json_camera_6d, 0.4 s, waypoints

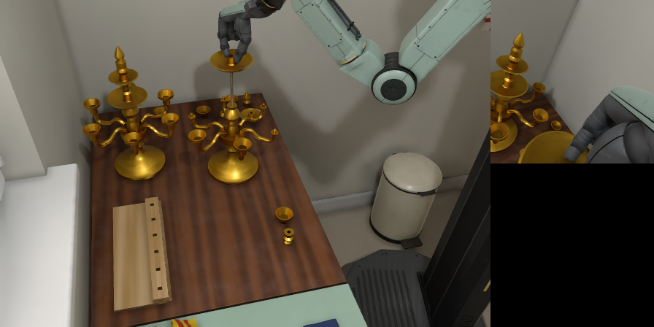R -33 -280 1214, -13 79 60, -68 -52 52, 7, tips 19 38 148, 21 74 150, 8 54 76, -14 52 67. Base. Camera 1009, 0 -74 -68
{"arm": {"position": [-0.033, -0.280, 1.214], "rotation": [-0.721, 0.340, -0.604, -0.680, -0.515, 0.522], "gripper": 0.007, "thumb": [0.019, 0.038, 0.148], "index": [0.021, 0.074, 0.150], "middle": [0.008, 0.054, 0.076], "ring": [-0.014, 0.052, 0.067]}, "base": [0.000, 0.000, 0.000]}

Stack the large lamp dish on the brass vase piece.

{"arm": {"position": [-0.033, -0.273, 1.220], "rotation": [-0.721, 0.339, -0.604, -0.680, -0.515, 0.522], "gripper": 0.000, "thumb": [0.023, 0.062, 0.140], "index": [0.025, 0.050, 0.141], "middle": [0.008, 0.053, 0.076], "ring": [-0.014, 0.052, 0.067]}, "base": [0.000, 0.000, 0.000]}
